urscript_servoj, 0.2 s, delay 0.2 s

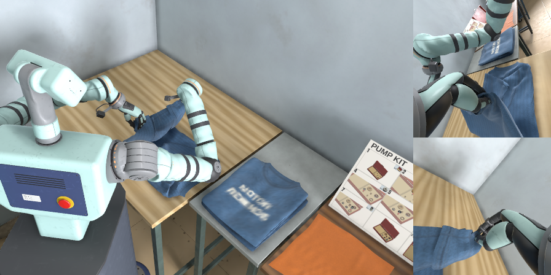R joints 33 43 0 113 72 -98 51, 548 -285 218, 20 12 -97, 97 12 22, 0, tips 13 37 102, 17 47 104, 3 46 103. L joints 74 17 -53 108 89 -90 36, 364 -138 217, 7 -3 -100, -11 99 -4, 0, tips 14 -37 103, 16 -49 105, 4 -48 104. Torso joints 261. Base. Camera -644 -475 1174, 72 5 -69, 11 -99 5
servoj([0.5789, 0.7525, -0.0044, 1.9638, 1.2553, -1.7088, 0.8886]) # right
rq_move(255) # right
set_thumb([0.013, 0.037, 0.102]) # right
set_index([0.017, 0.047, 0.104]) # right
set_middle([0.003, 0.046, 0.103]) # right
servoj([1.2866, 0.2993, -0.9214, 1.8772, 1.5521, -1.5677, 0.6327]) # left
rq_move(255) # left
set_thumb([0.014, -0.037, 0.103]) # left
set_index([0.016, -0.049, 0.105]) # left
set_middle([0.004, -0.048, 0.104]) # left
set_torso([0.261])
set_base([0.000, 0.000, 0.0000])

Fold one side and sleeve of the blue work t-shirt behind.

servoj([0.3259, 0.7266, 0.2152, 2.0559, 1.2677, -1.5339, 0.7632]) # right
set_thumb([0.015, 0.049, 0.097]) # right
set_index([0.017, 0.037, 0.100]) # right
set_middle([0.004, 0.044, 0.102]) # right
servoj([1.3698, 0.1452, -1.0486, 1.8431, 1.4239, -1.6297, 0.8386]) # left
set_thumb([0.015, -0.051, 0.096]) # left
set_index([0.016, -0.036, 0.100]) # left
set_middle([0.004, -0.044, 0.102]) # left
